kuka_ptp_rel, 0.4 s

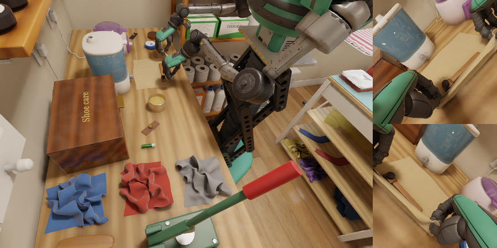R joints -27 31 11 114 39 -54 -12, 347 -337 55, -2 -1 -100, 97 23 -3, 0, tips 15 44 121, 20 57 125, 4 54 124, -13 51 122, -28 53 109. L joints 31 5 -80 91 -3 -78 70, 338 -136 54, -1 0 -100, -98 20 1, 0, tips 16 -50 121, 23 -55 125, 4 -54 125, -13 -49 122, -28 -51 109. Torso joints 440. Base. Camera 492 596 614, -21 -59 -78, -97 22 10

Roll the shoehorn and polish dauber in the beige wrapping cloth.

R: PTP_REL {A1 5.62, A2 1.03, A3 -2.73, A4 -2.78, A5 -1.05, A6 -3.66, A7 1.66}
L: PTP_REL {A1 1.71, A2 -1.19, A3 2.41, A4 -3.06, A5 3.98, A6 0.56, A7 -3.22}
